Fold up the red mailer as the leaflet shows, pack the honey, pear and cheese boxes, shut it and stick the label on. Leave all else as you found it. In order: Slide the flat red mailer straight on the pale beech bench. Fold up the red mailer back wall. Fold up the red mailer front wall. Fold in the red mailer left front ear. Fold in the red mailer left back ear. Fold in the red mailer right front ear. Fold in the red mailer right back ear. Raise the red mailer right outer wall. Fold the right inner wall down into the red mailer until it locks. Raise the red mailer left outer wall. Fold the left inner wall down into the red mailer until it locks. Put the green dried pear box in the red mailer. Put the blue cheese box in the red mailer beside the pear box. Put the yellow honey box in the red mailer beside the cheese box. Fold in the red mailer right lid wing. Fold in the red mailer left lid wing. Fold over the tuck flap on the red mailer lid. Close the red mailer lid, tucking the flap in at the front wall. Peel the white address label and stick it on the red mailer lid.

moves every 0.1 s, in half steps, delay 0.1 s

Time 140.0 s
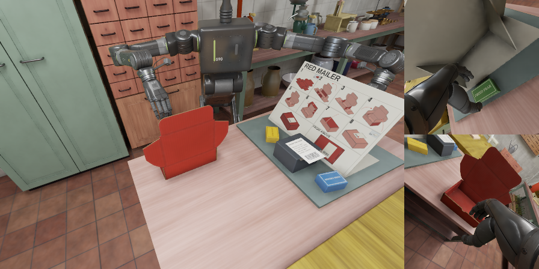C538 R458615433500600500556500417057t515510625i521583626m504583625r488584621l473585609e397579514 L660627431514599494591490540066t515494624i523412625m506413625r490460566l479461560e661581516

L500494504498500498500
hold
hold
L500530500
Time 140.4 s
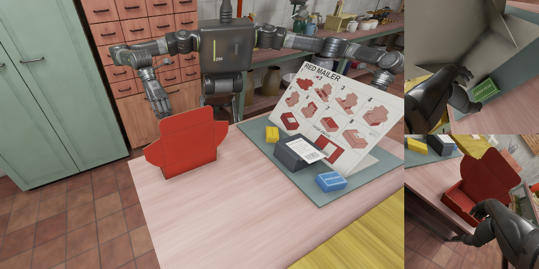C538 R458615433500600500556500417057t515510625i521583626m504583625r488584621l473585609e397579514 L660627431515599493591489541066t515494624i523412625m506413625r490460566l479461560e661581516

L500562500
L500572500
L500558500
L498544500
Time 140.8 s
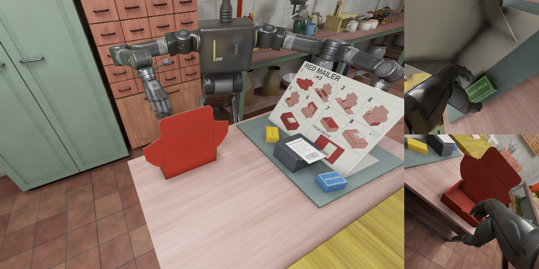C538 R458615433500600500556500417057t515510625i521583626m504583625r488584621l473585609e397579514 L660637431515599493591489541066t515494624i523412625m506413625r490460566l479461560e660585515

L498534502
L498518502
hold
hold
